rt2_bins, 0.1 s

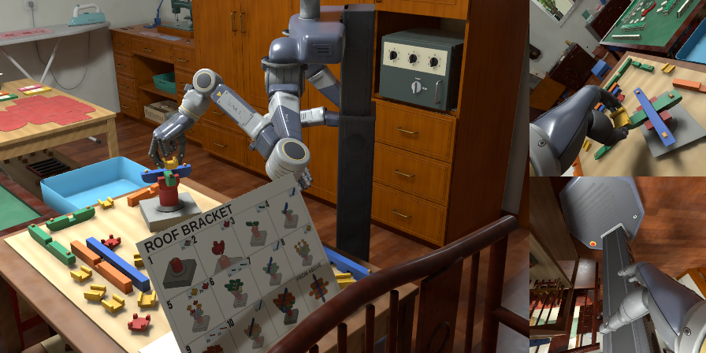R 85 -82 763, -42 90 -13, -31 -27 -91, 96, tips 15 -12 123, 21 106 124, 4 106 125, -13 107 122, -28 104 102. L 371 402 1003, 2 1 -100, -86 -51 -2, 31, tips 15 -23 124, 24 -68 126, 6 -69 125, -10 -42 56, -22 -42 51. Base. Camera -141 1844 1606, 16 -90 -40, -99 -16 -3

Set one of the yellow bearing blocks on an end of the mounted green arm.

0 128 128 128 128 128 128 0 128 128 128 128 128 128 128 128 128 128 128 128 128 128 128 128 128 126 128 128 128 211 128 128 128 128 128 128 128 128 128 128 128 128 128 128 128 128 128 128
